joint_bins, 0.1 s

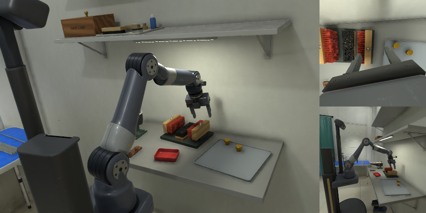R joints 18 43 65 0 54 -20, 639 -189 155, 31 -10 -95, 2 -99 11, 69. Torso joints 494. Base. Camera -600 -501 697, 86 37 -35, 36 -93 -11

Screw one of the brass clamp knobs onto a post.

135 138 113 130 144 92 160 128 128 128 128
